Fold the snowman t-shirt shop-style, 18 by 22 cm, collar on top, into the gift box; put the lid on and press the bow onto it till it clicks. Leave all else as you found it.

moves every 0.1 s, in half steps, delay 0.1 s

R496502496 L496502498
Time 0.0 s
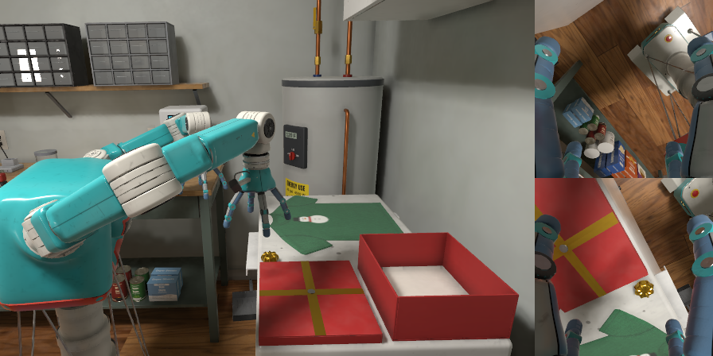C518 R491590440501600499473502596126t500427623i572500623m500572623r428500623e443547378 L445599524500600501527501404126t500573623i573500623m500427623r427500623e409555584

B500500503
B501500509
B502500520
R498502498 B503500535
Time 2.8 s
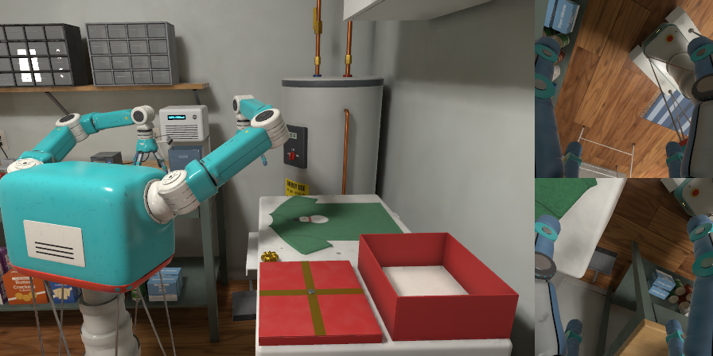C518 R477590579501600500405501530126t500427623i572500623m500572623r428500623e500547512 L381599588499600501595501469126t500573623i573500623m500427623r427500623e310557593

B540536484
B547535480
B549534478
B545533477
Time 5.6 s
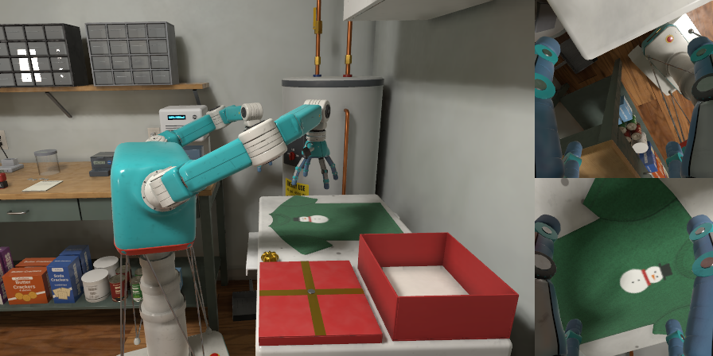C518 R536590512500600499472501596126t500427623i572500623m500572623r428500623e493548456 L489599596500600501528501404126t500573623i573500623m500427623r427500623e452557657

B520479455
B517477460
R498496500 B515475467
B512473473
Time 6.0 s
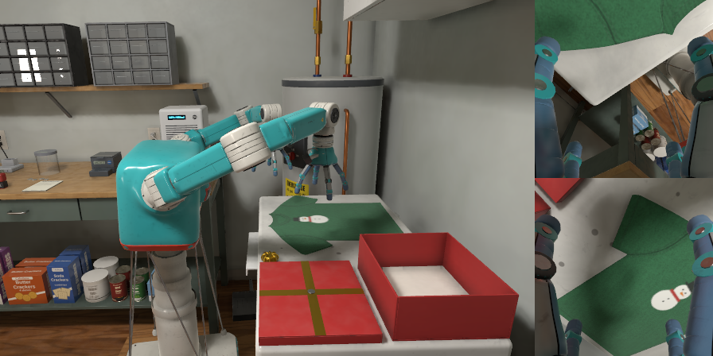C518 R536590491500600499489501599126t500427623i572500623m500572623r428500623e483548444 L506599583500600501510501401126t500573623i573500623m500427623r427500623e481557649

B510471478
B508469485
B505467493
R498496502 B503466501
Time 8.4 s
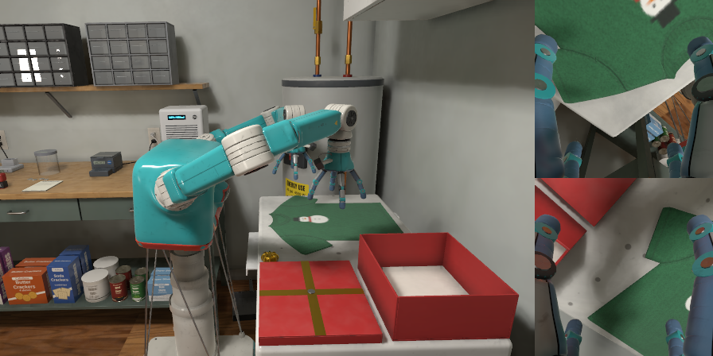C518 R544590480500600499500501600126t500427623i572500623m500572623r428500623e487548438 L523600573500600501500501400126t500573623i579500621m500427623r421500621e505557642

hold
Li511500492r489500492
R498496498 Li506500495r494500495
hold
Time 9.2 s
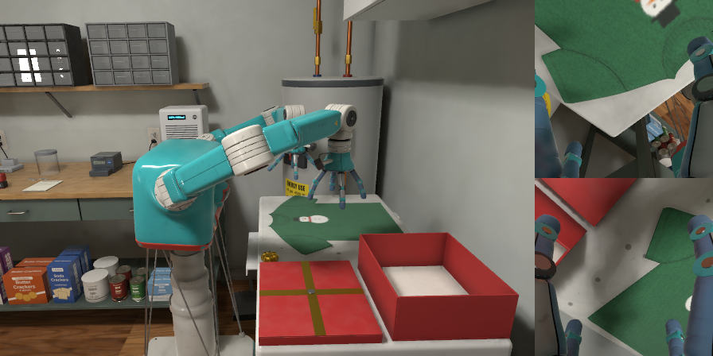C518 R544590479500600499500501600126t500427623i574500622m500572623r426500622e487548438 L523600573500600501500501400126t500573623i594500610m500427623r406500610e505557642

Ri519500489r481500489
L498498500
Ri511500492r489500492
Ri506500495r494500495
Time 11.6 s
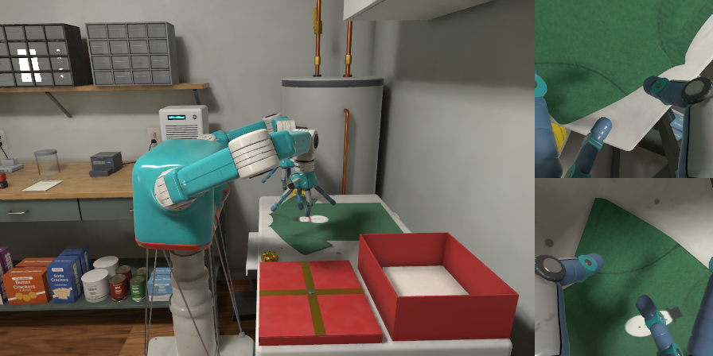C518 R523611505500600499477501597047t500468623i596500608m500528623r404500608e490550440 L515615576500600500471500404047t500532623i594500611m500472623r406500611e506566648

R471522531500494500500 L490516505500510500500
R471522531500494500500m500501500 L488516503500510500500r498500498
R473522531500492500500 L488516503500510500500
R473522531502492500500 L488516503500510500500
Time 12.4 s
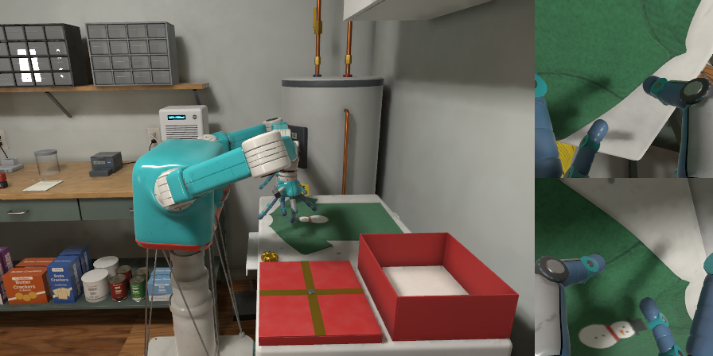C518 R512622518500600500466500594048t500470623i595500610m500531623r405500610e497553449 L511623578500600500457500410048t500531623i594500611m500469623r408500612e506571650

R480516522500494500500 L492510503500506500500r498500498
R484512516 L492508501500506500500r496500496
R489506511500498500500 L494504501
L496500500500502500500
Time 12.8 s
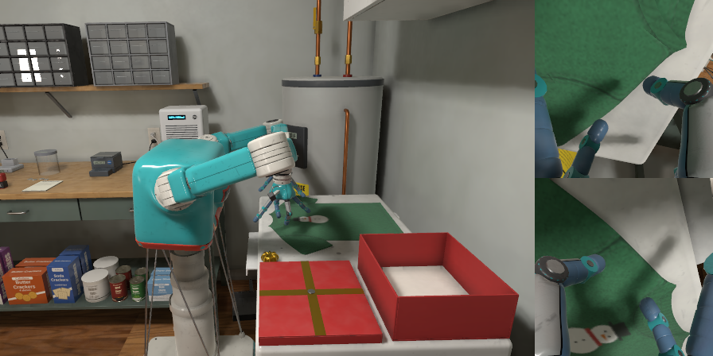C518 R508625522500600500464500593048t500470623i595500610m500531623r405500610e500554452 L510625579500600500453500412048t500531623i594500611m500469623r408500612e506572651

L498498500
hold
hold
hold
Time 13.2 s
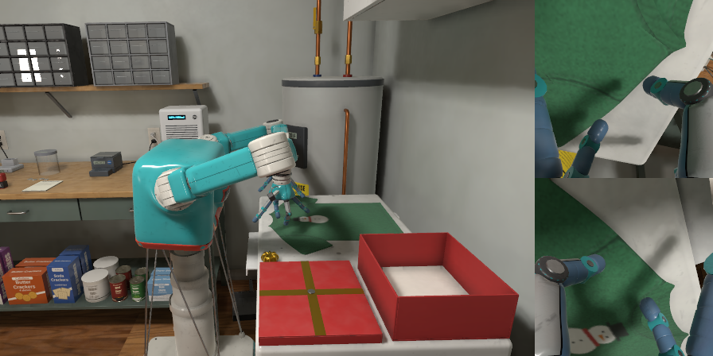C518 R508625522500600500464500593048t500470623i595500610m500531623r405500610e500554452 L510625579500600500453500412048t500531623i594500611m500469623r408500612e506572651

hold
R496496500 L498494500
R496494500
hold
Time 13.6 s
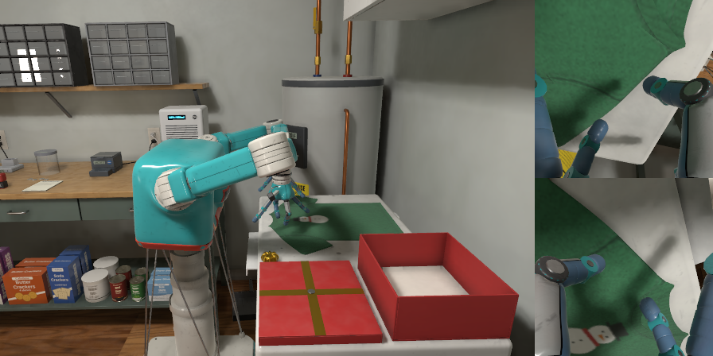C518 R508625522500600500464500593048t500470623i595500610m500531623r405500610e500554452 L510625579500600500453500412048t500531623i594500611m500469623r408500612e506572651

hold
hold
R498504500 L498504500
R498512500 L498512498
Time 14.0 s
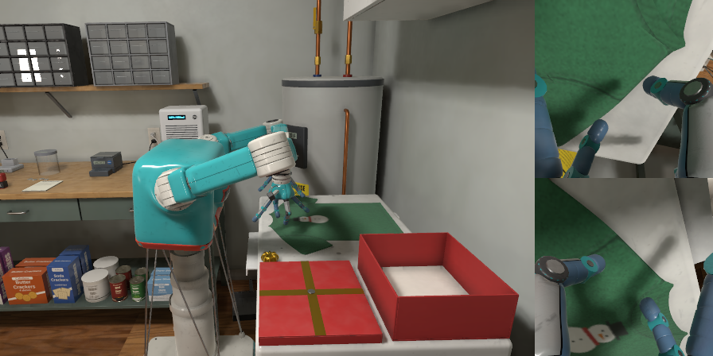C518 R508625522500600500464500593048t500470623i595500610m500531623r405500610e500554452 L510625579500600500453500412048t500531623i594500611m500469623r408500612e506572651

R498522500 L498520498
R500526498e506512503 L498526500
R500528498e506510503 L498528500
R498526500500498500500e506510503 L500526500
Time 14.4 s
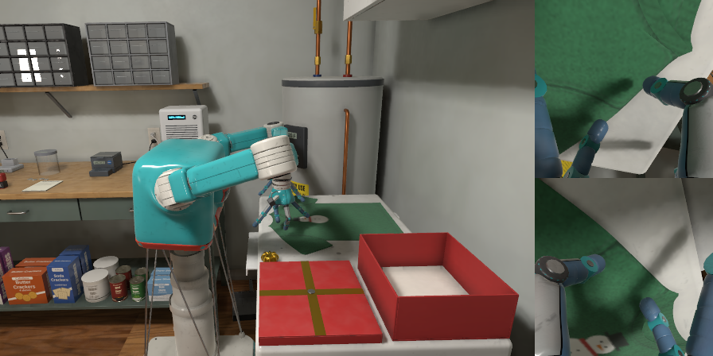C518 R508631522500600500464500593048t500470623i595500610m500531623r405500610e501556453 L510631579500600500453500412048t500531623i594500611m500469623r408500612e507576651

R498524500 L500524498
R498522498 L498522500
R498516500 L498516500
R498510500 L498510500
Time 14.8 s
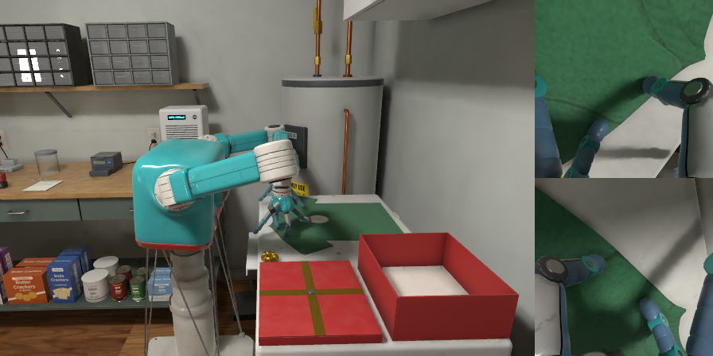C518 R508636522500600500463500593047t500469623i595500610m500530623r405500610e502559454 L510636579500600500453500412048t500531623i594500611m500469623r408500612e507579651

L498504500
R500506498
hold
Rm500501501
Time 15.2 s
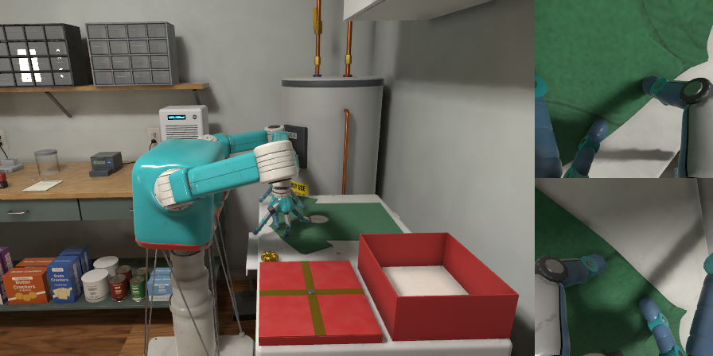C518 R508636522500600500463500593047t500470623i595500610m500530622r405500610e502559454 L510636579500600500453500412048t500531623i594500611m500469623r408500612e507579651

Rt500499501m500502501 L500504500
R500510498 L500506500
R500514498 L500510500t500500501
hold
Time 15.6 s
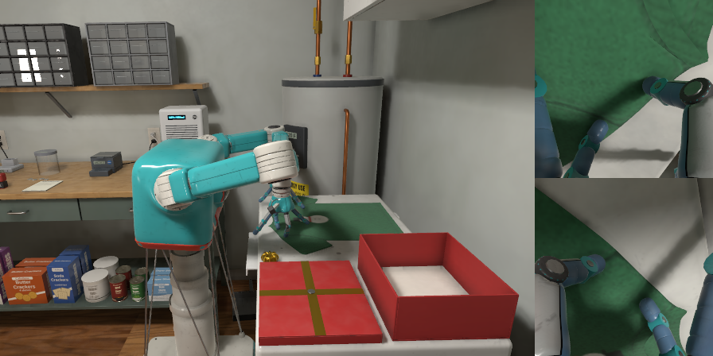C518 R508636522501600500463500593047t500469623i595500610m500530622r405500610e502559454 L510636578501600500453500412048t500531623i594500611m500469623r408500612e507579651

Rm500502502 L500510500
R500514498
Lm500500501
Rt500503501m500498502 Lt500496501i502500498m500503501
R498510500t500504500m500497501 L498506500t500495500m500504500
R498504502t500502500m500496500 L498504498t500495500
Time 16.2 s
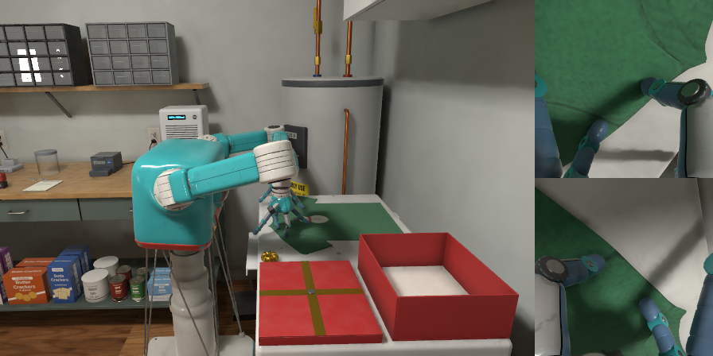C518 R508636522501600500463500593044t500471623i595500610m500529623r405500610e502559454 L510636578500600500453500412044t500527623i593500611m500470623r408500612e507579651

R498504502t500498500m500495500 L498504496t500494500m500504500
R498504502t500498500 L498502496500500500500i503500497m500504501
R496504504m500496500 L498502496t500495500
R496504504m500496501 L496504496t500495500m500504500
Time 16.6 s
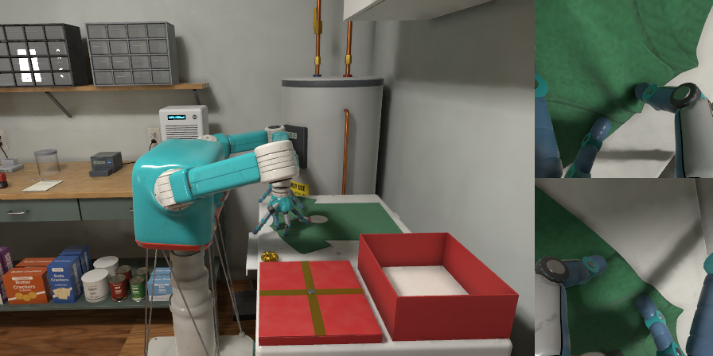C518 R508636523500600500463500593041t500470623i595500610m500524622r405500610e503559455 L510636577500600500453500412034t500522623i593500611m500474623r408500612e507579650

R496504504 L496504496t500495500m500505500
R496504504m500496501 L496504496t500495500
R496504504t500499500m500496500 L496504496t500495500m500504500
Rm500496500 L498502496t500495500m500504500
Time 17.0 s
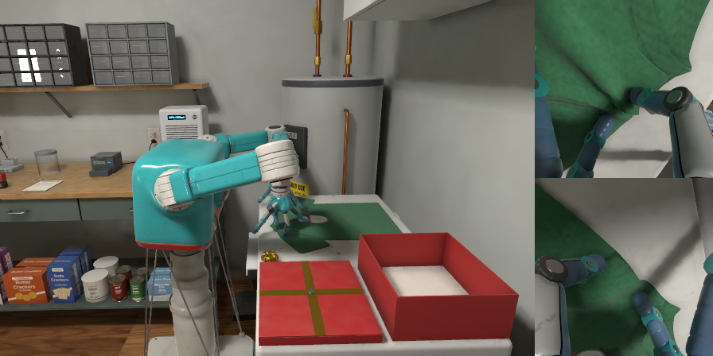C518 R507636524500600500463500593037t500469623i595500610m500520623r405500610e503559456 L509636576500600500453500412023t500515623i593500612m500479623r408500612e508579649

R498504502m500496500 L498502496t500496500m500504500
R496504504m500497501 L498502496t500496500
R496504504t500499501m500497501 L496502496t500496500m500504500
R496504504m500497501 Lt500496501
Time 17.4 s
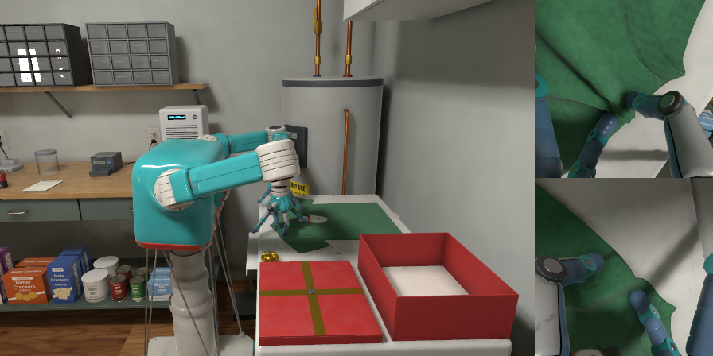C518 R507636525501600500463500593034t500468623i595500610m500515622r405500610e503559457 L508636575500600500453500412014t500510623i593500612m500483622r408500612e508579648

R496504504m500496501 L498502496t500496501m500503501
R496504504m500496501 L498504496t500495500m500504501
Rt500501500m500496501 L498504498t500495500
R498504502m500495500 L498504498t500495500m500505500
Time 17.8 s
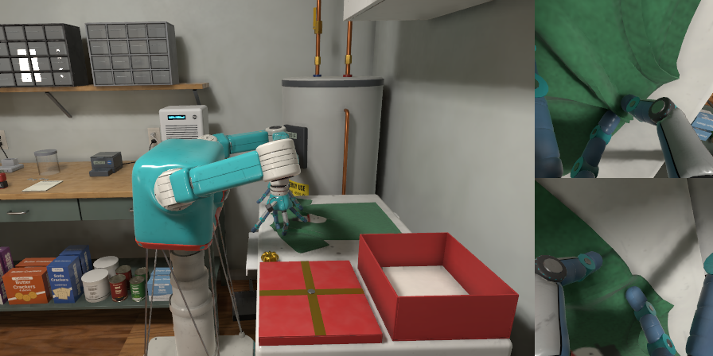C518 R506636526501600500463500593030t500466624i595500610m500511623r405500610e504559458 L508636575501600499453500412005t500505624i593500612m500486623r408500612e508579647

Rm500495500 Lt500500499m500505500
Rm500495500 Lt500497499m500503499
Rm500495500 Lt500482488i502500498m500523485r498500498
Rm500494502 Lt500470476i499500500m500538466r500500499
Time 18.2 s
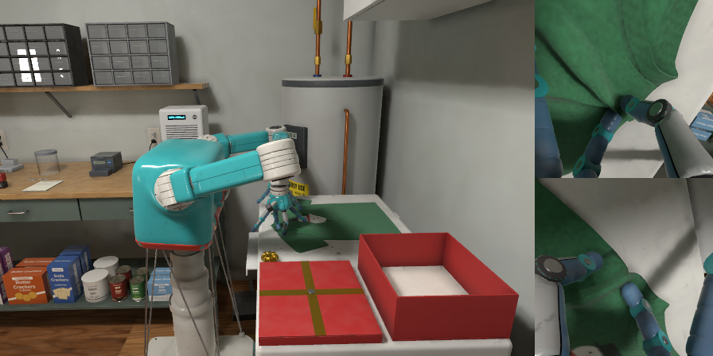C518 R506636527501600500463500593025t500467623i595500610m500505623r405500610e504559458 L508636574501600500453500412002t500504624i593500612m500488623r408500612e508579647

Rm500494502 Lt500464463i497500502m500544448r502500502
Rt500510498i501500499m500488494r499500499 L498504502i496500503r503500503
Rt500525489i499500501m500472471r501500501 Li497500502m500544449r503500502
Rt500536478i496500503m500461448r504500503 Lr503500502
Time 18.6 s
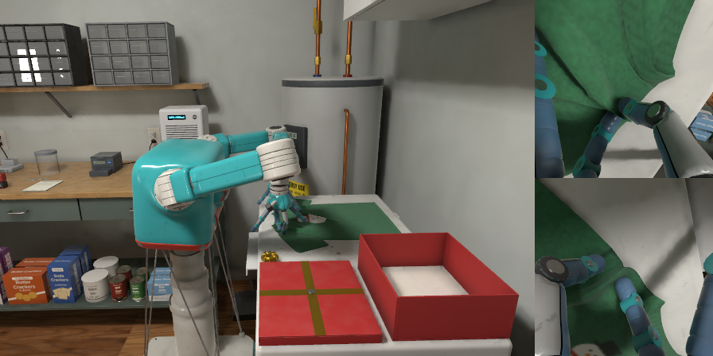C518 R506636526500600500463500593000t500477621i595500610m500490617r405500610e504559458 L508636574500600500453500412001t500503623i586500617m500488623r413500616e508579647

Rt500531478i494500505m500464455r506500505 Li499500500r502500501
Ri494500504m500467462r506500504
Ri495500504m500468460r505500504 Lr499500499
Rt500533476i494500504m500468457r506500504
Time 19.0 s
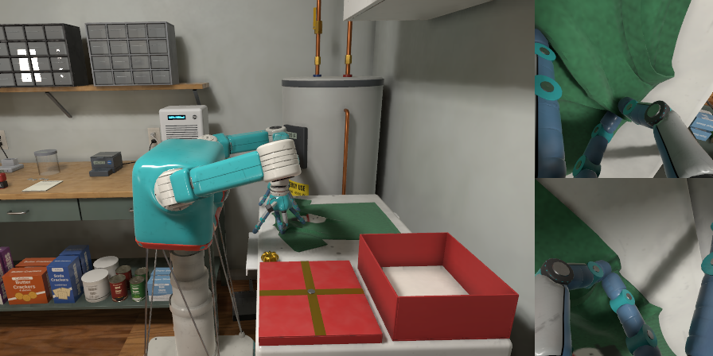C518 R506636526500600500463500593000t500476622i588500615m500484616r412500615e504559458 L508636574501600500453500412001t500503623i581500620m500488623r418500620e508579647

Ri494500504m500469456r506500504
Ri496500502m500469455r504500502
Rt500535475i497500502m500469454r503500502
Rt500534476i498500501m500470456r502500501
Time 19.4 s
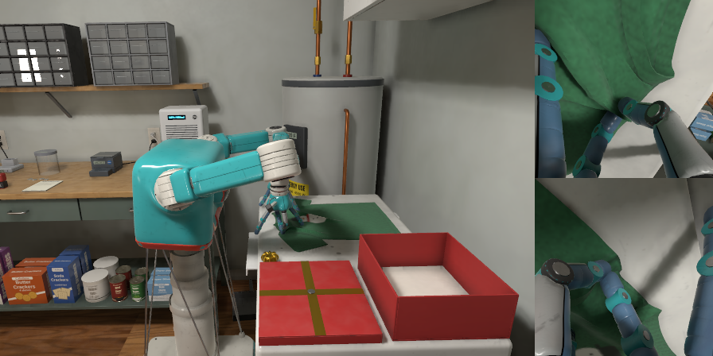C518 R506636526500600500463500593000t500476622i583500619m500483616r417500619e504559458 L508636574501600500453500412001t500503623i581500620m500488623r419500620e508579647

R500496498t500527484i502500499m500481475r498500499
R498490498t500508496i508500494m500503495r491500494
R500486498t500494501i513500491m500530506r487500491
R500486498t500491502i512500491m500547507r490500492
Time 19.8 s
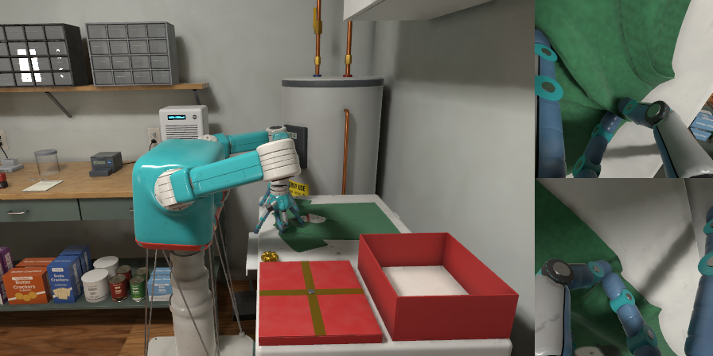C518 R506635526500600500463500593000t500477621i589500615m500490615r410500614e504558457 L508636574500600500453500412001t500503623i581500620m500488623r419500620e508579647

Rm500548506r493500494
R500496500t500495501m500529503r497500497
R500498498t500499500m500511501r497500497
R500498498r497500497
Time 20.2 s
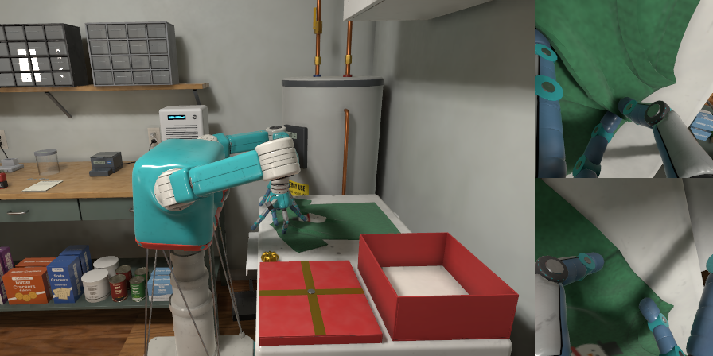C518 R507634526500600500463500593051t500468624i596500609m500532622r407500611e503558457 L508636574500600500453500412001t500503623i581500620m500488623r419500620e508579647

R500498498r498500498
hold
R500498498
Rr498500498
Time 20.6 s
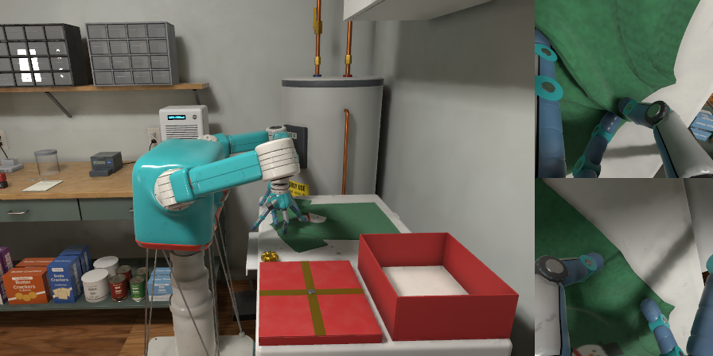C518 R507634525500600500463500593051t500468623i596500609m500532623r408500612e503558456 L508636574500600500453500412001t500503623i581500620m500488623r419500620e508579647

R500498498r498500498
Rr498500498
R500498498r498500498
hold
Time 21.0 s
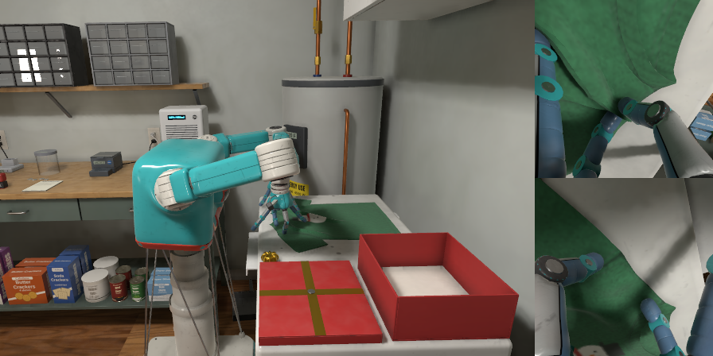C518 R507634525500600500463500593051t500468623i596500609m500532623r409500613e503558456 L508636574500600500453500412001t500503623i581500620m500488623r419500620e508579647

hold
hold
R504502498
R508506497
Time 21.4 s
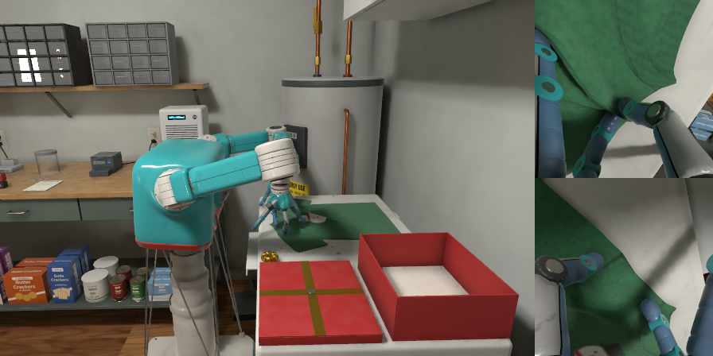C518 R507634525500600500463500593051t500468623i596500609m500532623r410500614e503558456 L508636574501600500453500412001t500503623i581500620m500488623r419500620e508579647

R506508497
R502506500
hold
R498504500
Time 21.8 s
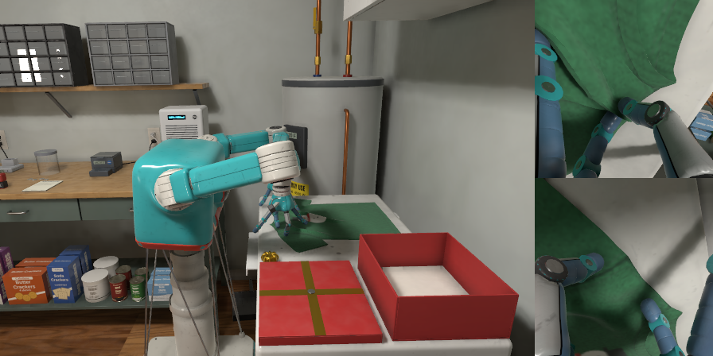C518 R508636524500600500463500593050t500468623i596500609m500532623r410500614e503559456 L508636574501600500453500412001t500503623i581500620m500488623r419500620e508579647

hold
hold
R498502502t500505500m500497501r494500495
Rm500496501
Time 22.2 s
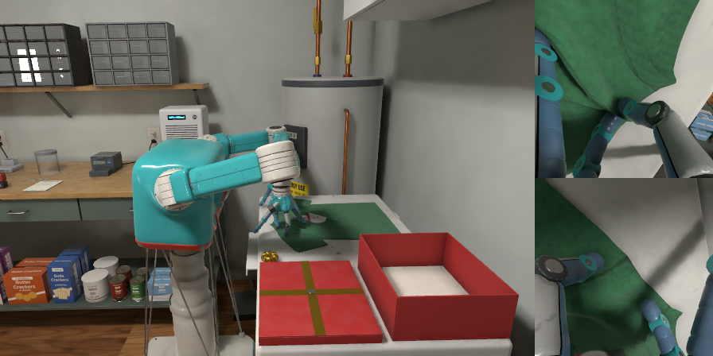C518 R508636525500600500463500593049t500469623i596500609m500531623r409500613e503559456 L508636574501600500453500412001t500503623i581500620m500488623r419500620e508579647

Rt500505500m500496500
R498502500t500505500m500495500
R498502502t500505500m500495500
Rt500505500
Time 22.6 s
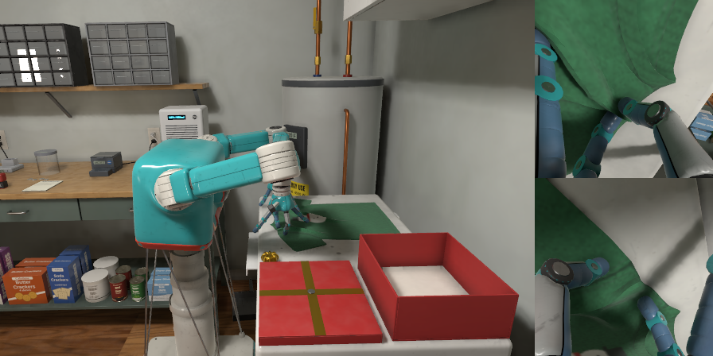C518 R508636525500600500463500593037t500475623i596500609m500526623r404500609e503559456 L508636574501600500453500412001t500503623i581500620m500488623r419500620e508579647

Rt500505500m500496500
R496502502t500505500m500496500
Rt500505500m500496500
Rt500504500m500496500
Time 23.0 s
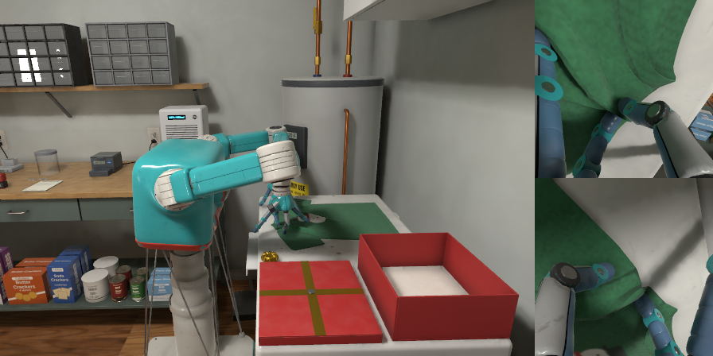C518 R508636525500600500463500593027t500482623i596500609m500522623r404500609e504559457 L508636574501600500453500412001t500503623i581500620m500488623r419500620e508579647

Rt500504500m500496500
R496500502t500504500m500496500
Rt500504500m500496500
R498502502t500504500m500496500
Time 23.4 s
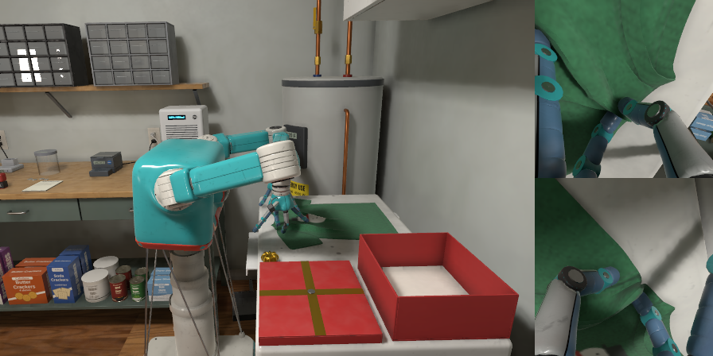C518 R508636526500600500463500593018t500487623i596500609m500518623r404500609e504559457 L508636574501600500453500412001t500503623i581500620m500488623r419500620e508579647

R498502502t500504500m500496500
R496500502t500504500m500496500
R496500502t500504501m500496501
Rt500504500m500496500
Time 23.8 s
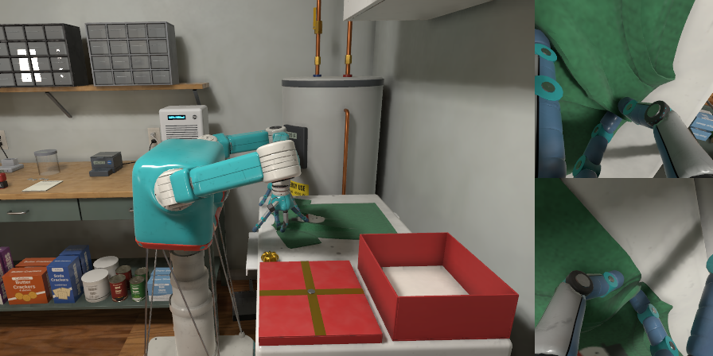C518 R508636526500600500463500593009t500492623i596500609m500515623r404500609e504559457 L508636574501600500453500412001t500503623i581500620m500488623r419500620e508579647

Rt500504500m500495500
R498502500t500505500m500494500
Rt500505500
Rt500506499m500499499
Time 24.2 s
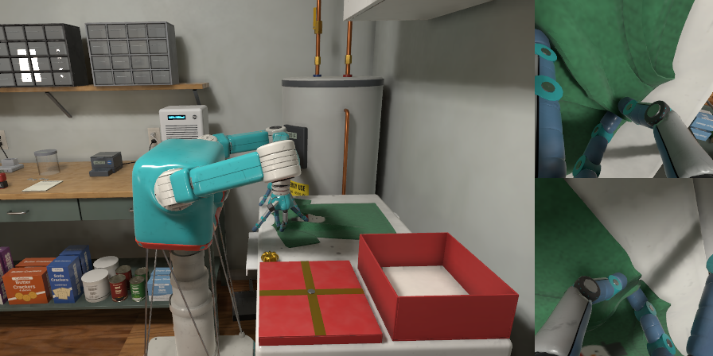C518 R508635527500600500463500593004t500495624i596500609m500512624r404500609e504559457 L508636574501600500453500412001t500503623i581500620m500488623r419500620e508579647

Rt500509495m500486493
Rt500523482i498500502m500466475r502500502
Rt500532468i495500504m500455453r505500504
Rt500534464i493500505m500454446r507500505
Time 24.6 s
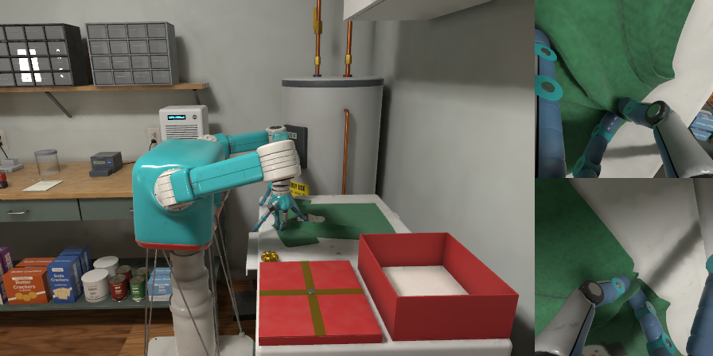C518 R508635527500600500463500593001t500498623i594500610m500512624r406500611e504559457 L508636574501600500453500412001t500503623i581500620m500488623r419500620e508579647

Ri495500504r506500504
Ri495500504r505500504
Ri494500504r506500504
hold
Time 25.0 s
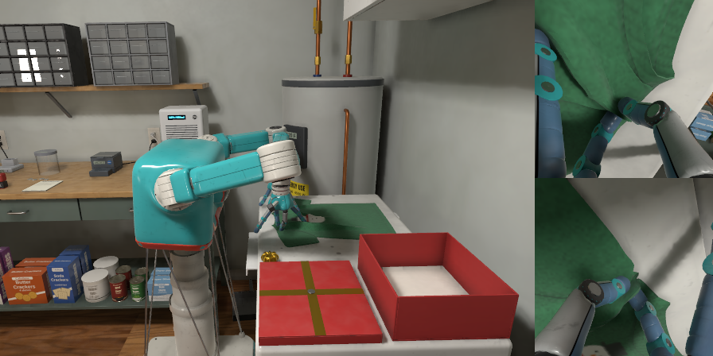C518 R508635527500600500463500593001t500498623i587500616m500512623r413500616e504559457 L508636574501600500453500412001t500503623i581500620m500488623r419500620e508579647

Rt500533465i495500503r505500503
Ri494500503r506500503
Ri494500503
Ri495500503r505500502
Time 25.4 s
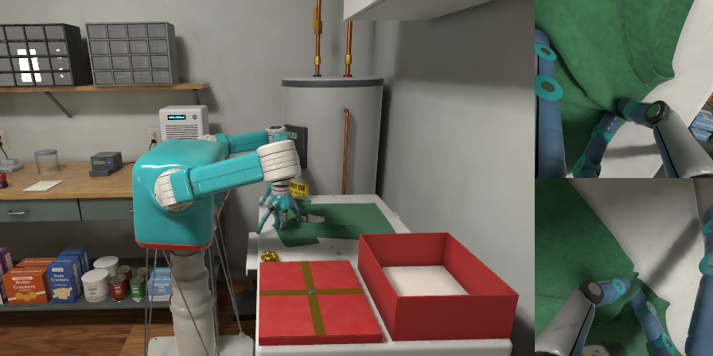C518 R508635527500600500463500593001t500498623i580500620m500512623r420500620e504559457 L508636574501600500453500412001t500503623i581500620m500488623r419500620e508579647

Ri495500502r504500502
Rr503500502
hold
R498496498500504500500 L500496500500496500500
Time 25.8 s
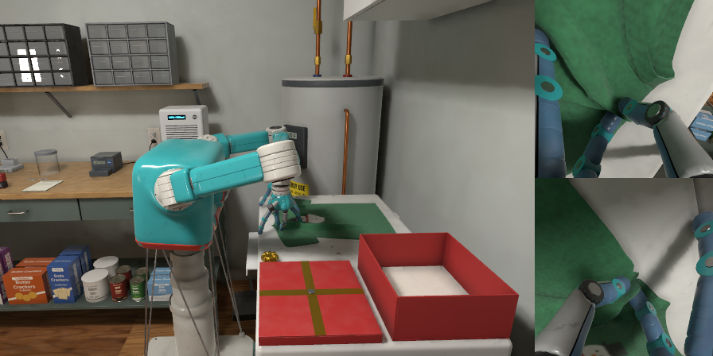C518 R508635527500600500463500593000t500498623i575500622m500512623r423500622e504559457 L508636574501600500453500412001t500503623i581500620m500488623r419500620e508579647

R498488500500508500500r501500500 L500486500500490500500
R500474500500510500500e492478503 L500470498500486500500
R500464502500512500500e490474501 L500460498500482500500
R500460502500514500500 L500456500500480500500
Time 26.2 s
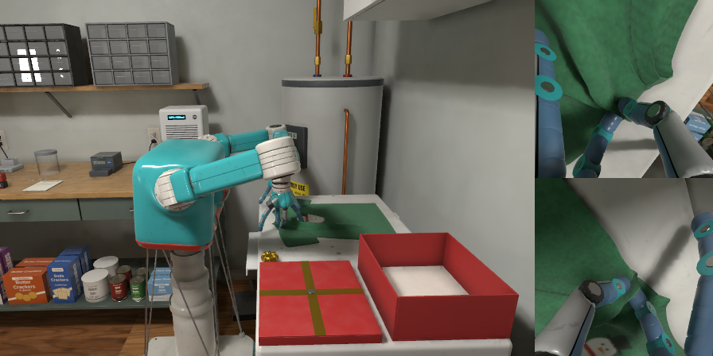C518 R508631527500600500470500595000t500498623i575500622m500512624r425500622e503556457 L508631574501600500462500408001t500503623i581500620m500488623r419500620e508576647

R502460500500516500500 L500456500500480500500
R502458500500516500500 L500456498500480500500
R500458500500514500500 L500456500500480500500e494466499
R500458500500514500500 L500456500500482500500
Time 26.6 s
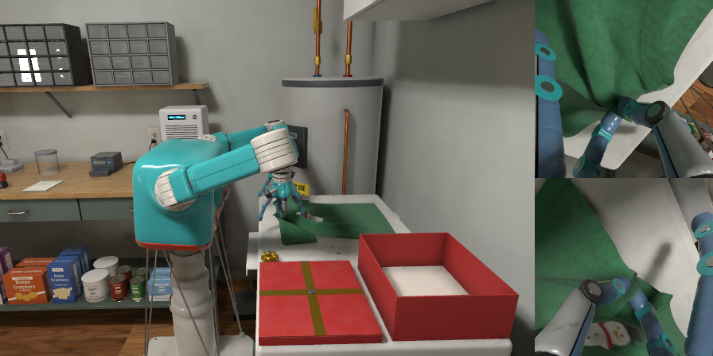C518 R509623527500600500481500598000t500498623i575500622m500512624r424500622e500552456 L509622574500600500476500403001t500503623i581500620m500488623r419500620e507570646

R502456502500514500500 L500456500500482500500
R502456500500514500500 L500456498500480500500
R502454500500514500500 L500456500500480500500
R500456500500512500500 L498458500500482500500
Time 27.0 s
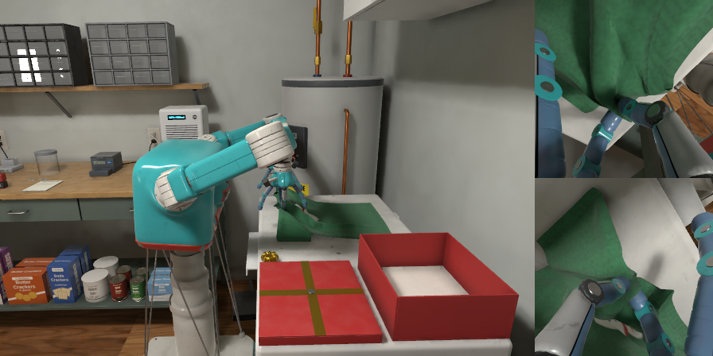C518 R509614527500600501491499600000t500498622i575500622m500512624r424500622e498548456 L509613574500600500490500400001t500503623i581500620m500488623r419500620e506564646

R500460502500512500500e488478503 L498462500500484500500
R500468500498510500500 L498470500500488500500
R500476500500508500500 L500478500500490500500
R500486500 L500486500
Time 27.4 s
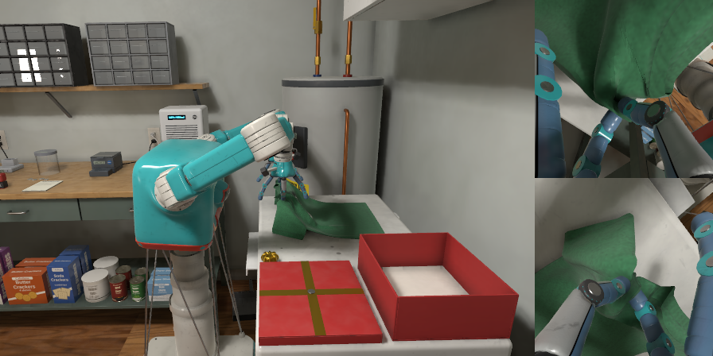C518 R510607527500600500499500600000t500498622i575500622m500512624r424500622e496544456 L509607574500600500500500400001t500503623i581500620m500488623r419500620e505560646

hold
hold
hold
hold
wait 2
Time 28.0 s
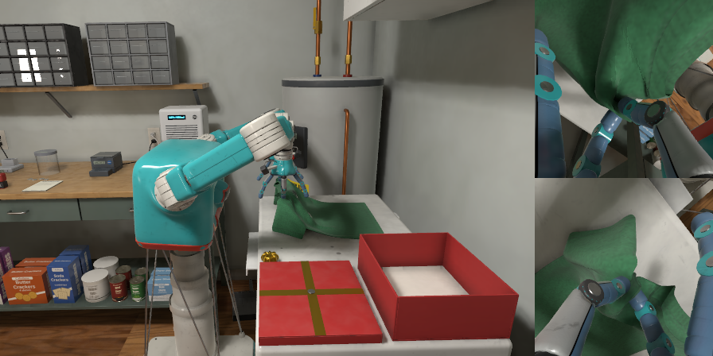C518 R510606527500600501499499600000t500498622i575500622m500512624r424500622e496544456 L509606574500600500501500400001t500503623i582500620m500488623r418500620e505560646

hold
hold
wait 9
R498482500500500498500 L496484500500500498500
R496466500499500494500 L496468502499500494500
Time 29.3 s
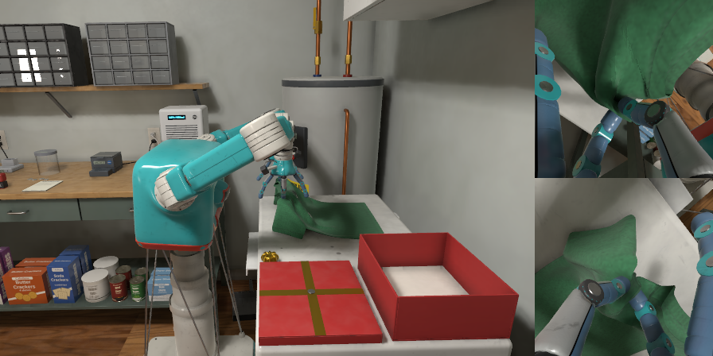C518 R510606527500600500499500600000t500498622i575500622m500512624r424500622e495543456 L509606574500600500501500400001t500503623i582500619m500488623r418500619e505560646

R494452499499500492500 L494450503499500492500
R492444499499500490500 L492442501501500490500
R492438499499500490500 L490438501501498490500
R490436499501500490500e476468499 L490438503501498490500
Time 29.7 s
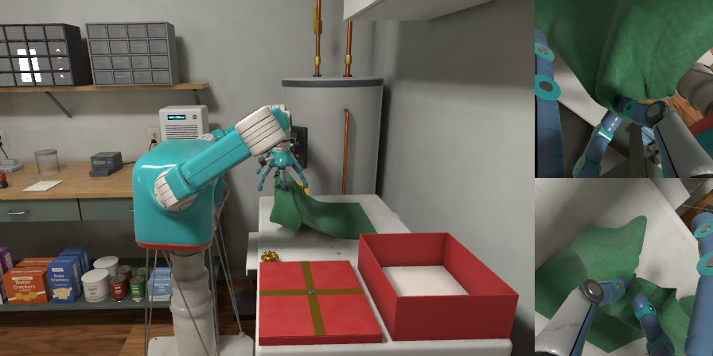C518 R509596527506600500499500600000t500498622i575500622m500512624r424500622e492538456 L509596574507600500501500400001t500503623i582500619m500488623r418500619e502553645

R490436499501500490500e474468497 L490438503501500490500
R490438499501500490500e476472499 L488438501501500490500
R490440499499500490500e478476500 L488438501499500490500e478460498
R490438499499500490500e476476503 L490438501499500490500e468448501
